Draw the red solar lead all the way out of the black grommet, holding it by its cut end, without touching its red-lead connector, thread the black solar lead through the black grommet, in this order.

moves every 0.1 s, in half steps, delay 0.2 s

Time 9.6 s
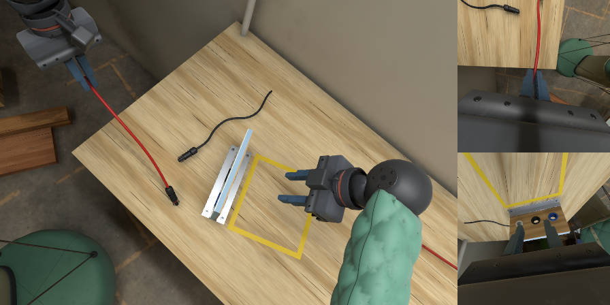C568 R547647286451585519464500407040e518614162 L449632330517596476418500442005e337605411

L533484523489532493500
L533484523490534495500e525488500
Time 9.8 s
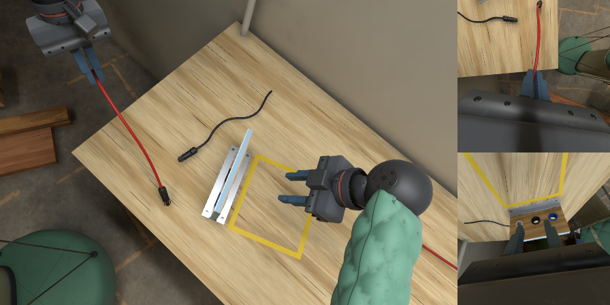C568 R547647285451585519464500407040e518614162 L453630333516594470412500453005e337605411

L535484522490534495500
L535486524490534495500
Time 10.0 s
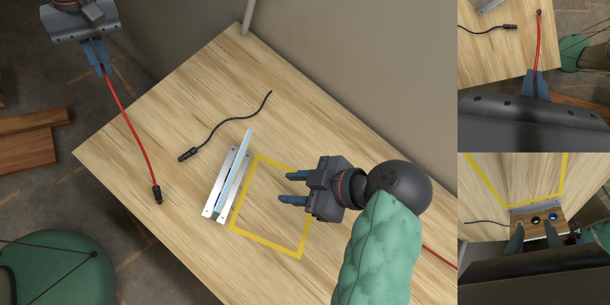C568 R547647286451585519464500407040e518614162 L457628336513592464406500465005e339604411

L535486524489534497500
L536492526491534499500
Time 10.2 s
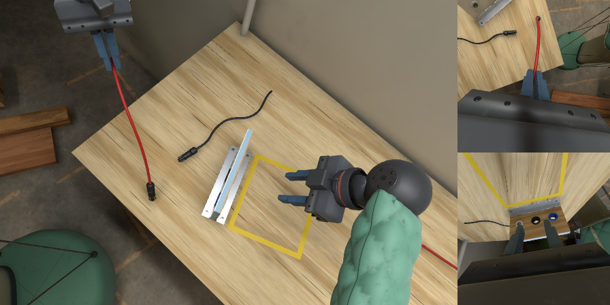C568 R547647286451585519464500407040e518614162 L461627339510591459403500478005e342602410

L541498529493534498500
L546510531496534499500
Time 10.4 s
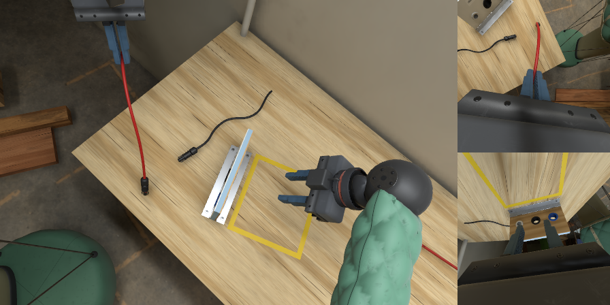C568 R547647285451585519464500407040e518614161 L465627342504589454400500491005e346598410

L550524536498534501500
L555538541502534499500
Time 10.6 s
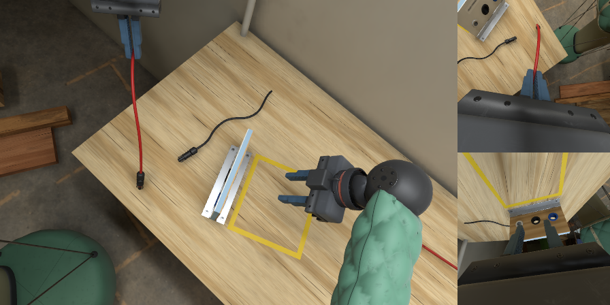C568 R547647286451585519464500407040e518614161 L472629347497588452400500507005e351594409

L558548544506536498500
L559558546508534498500e591480487
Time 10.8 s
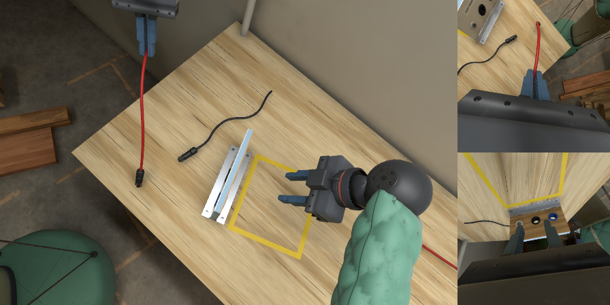C568 R547647286451585519464500407040e518614161 L478634352490588453402500520005e358590408

L562564547510534497500e594488486
L557568547511530494500
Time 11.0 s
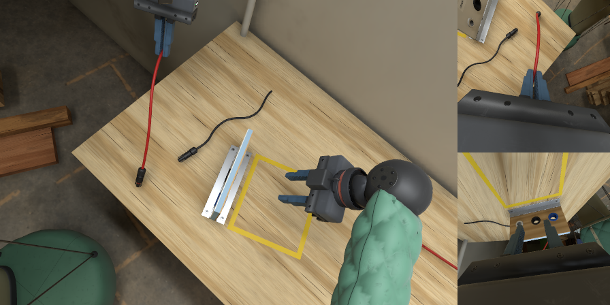C568 R547647286451585519464500407040e518614161 L483639356486589456405500530005e367588407

L547570541511522494500
L536570534513516494500
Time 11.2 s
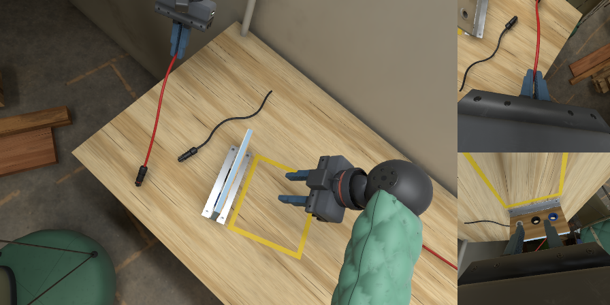C568 R547647286450585519464500407040e518614161 L491648362482591462410500543005e375587406

L528570529514510491500
L520568523512504492500
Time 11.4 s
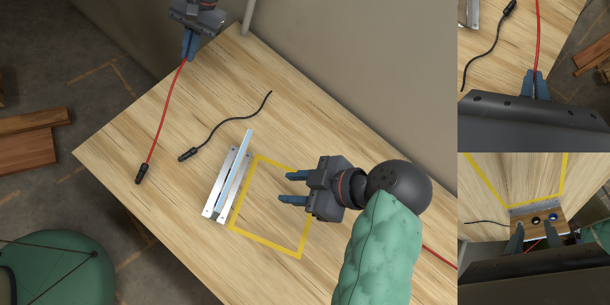C568 R547647286451585519464500407040e518614161 L495655365482592466412500547005e380588405

L515566520513500494500e535504493
L513564519513500494500e536490488
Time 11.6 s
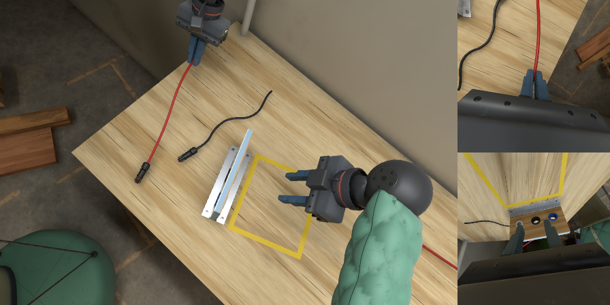C568 R547647285451585519464500407040e518614161 L497662368484594470413500549005e382589405

L512560517512500492500e534492489
L509554516510500492500
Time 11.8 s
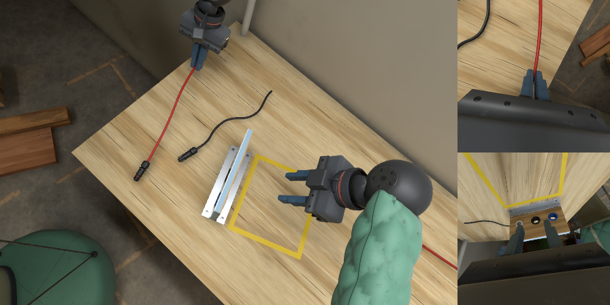C568 R547647285451585519464500407040e518614161 L499672371486596476413500549005e384588404

L508548512509500495500
L504526505505500496500
